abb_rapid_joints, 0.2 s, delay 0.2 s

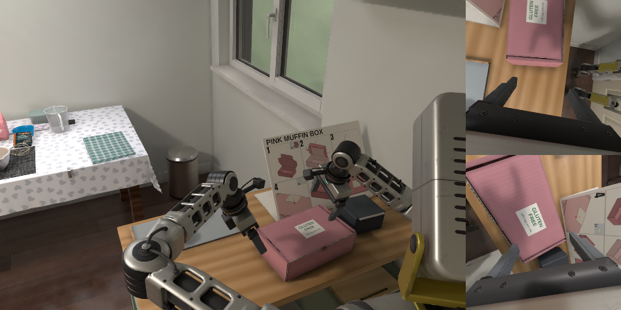R joints 70 14 -47 78 46 -105 -54, 580 -98 1050, 31 3 -95, 94 11 32, 100. L joints 94 45 -92 90 110 -73 -42, 502 147 1039, 4 -42 -91, -99 -10 0, 100. Torso joints 449. Base. Camera -228 398 1711, 85 -22 -48, -25 -97 0
T_ROB_R: MoveAbsJ [69.8,14.1,-46.8,77.6,46.2,-105.3,-53.9], vmax, fine, tool0;
T_ROB_R: g_MoveTo 100.0;
T_ROB_L: MoveAbsJ [94.5,45.5,-91.7,89.7,109.5,-72.6,-42.1], vmax, fine, tool0;
T_ROB_L: g_MoveTo 100.3;
Set_torso [449.2];
Set_base [0.0,0.0,0.0];

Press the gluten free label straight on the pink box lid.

Stop;
